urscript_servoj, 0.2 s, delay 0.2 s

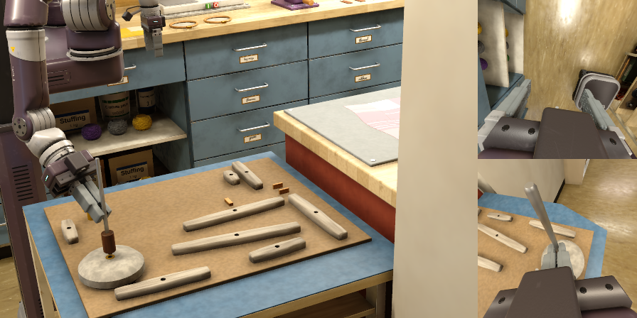R joints 123 40 43 87 -68 -46 12, -54 -631 137, 34 -69 -64, -89 -45 1, 7. L joints 43 50 21 76 0 34 -43, 397 503 130, 0 0 -100, 0 -100 0, 94. Torso joints 752. Base. Camera -249 -1812 737, 35 85 -40, 92 -40 -5
servoj([2.1529, 0.6988, 0.7543, 1.5127, -1.1864, -0.7990, 0.2046]) # right
rq_move(237) # right
servoj([0.7496, 0.8649, 0.3597, 1.3272, 0.0000, 0.5912, -0.7497]) # left
rq_move(0) # left
set_torso([0.752])
set_base([0.000, 0.000, 0.0000])

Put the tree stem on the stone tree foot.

servoj([2.1541, 0.7212, 0.7600, 1.4957, -1.1772, -0.8036, 0.1907]) # right
rq_move(255) # right
set_base([0.000, 0.000, 0.0001])
